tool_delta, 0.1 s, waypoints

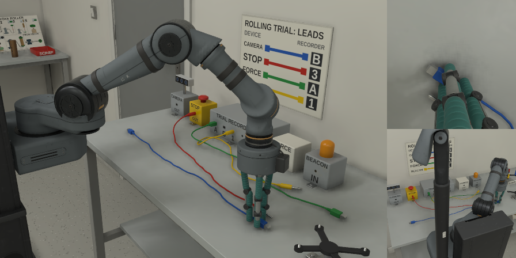R 158 589 878, 2 100 -5, -89 0 -46, 21. Base. Camera 604, 0 37 93, 100 0 0

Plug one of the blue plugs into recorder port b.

R499500492500500500491 B500500500
